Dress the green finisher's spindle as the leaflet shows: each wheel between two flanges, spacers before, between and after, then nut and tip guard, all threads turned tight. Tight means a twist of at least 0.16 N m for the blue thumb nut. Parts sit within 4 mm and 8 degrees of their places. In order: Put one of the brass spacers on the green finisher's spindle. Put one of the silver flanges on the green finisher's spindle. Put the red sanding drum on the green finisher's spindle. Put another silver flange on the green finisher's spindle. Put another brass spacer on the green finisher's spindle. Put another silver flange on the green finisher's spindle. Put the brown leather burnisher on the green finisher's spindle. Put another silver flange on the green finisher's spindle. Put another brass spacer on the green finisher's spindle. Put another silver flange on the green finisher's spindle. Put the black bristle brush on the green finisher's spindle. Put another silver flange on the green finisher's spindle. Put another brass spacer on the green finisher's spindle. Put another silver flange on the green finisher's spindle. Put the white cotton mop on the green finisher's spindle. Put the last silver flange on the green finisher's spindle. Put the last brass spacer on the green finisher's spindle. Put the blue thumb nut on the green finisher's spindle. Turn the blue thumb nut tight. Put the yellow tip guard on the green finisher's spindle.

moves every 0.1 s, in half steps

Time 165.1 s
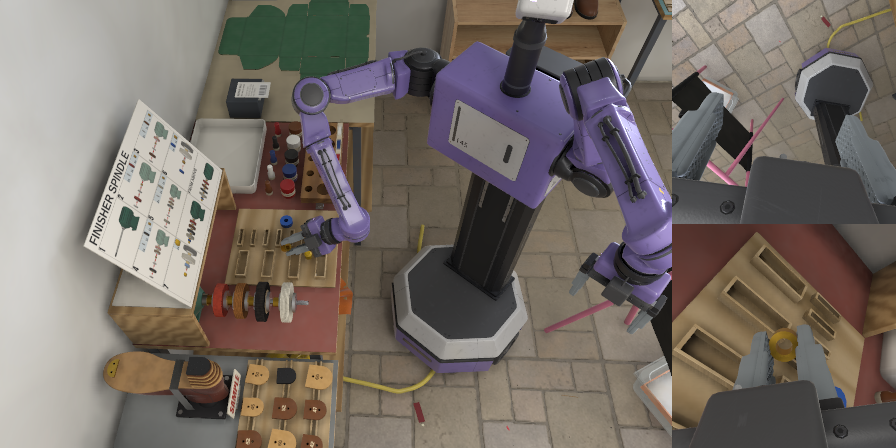C555 R455817459413549502461429559022e476736517 L605714362501600500427501568094e606669445

R569484419526476534500e560496373
R569484420528474534500e568498379
R569486420528474534500e578500385
R569486420526474534500e583504394
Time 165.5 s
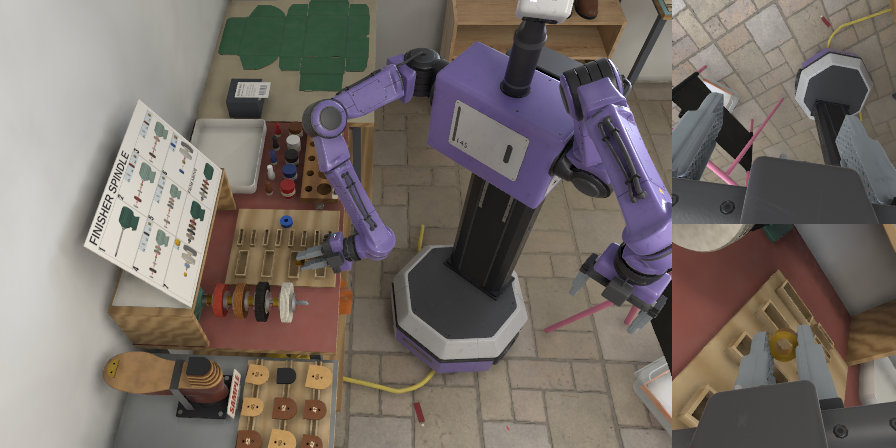C555 R465814446405532495469415543022e485736497 L605714361501600500427500568094e606669445

R566486417526474534500e586506405
R561486414526474534500e586514416
R554486412526474534500
R543488409526474534500
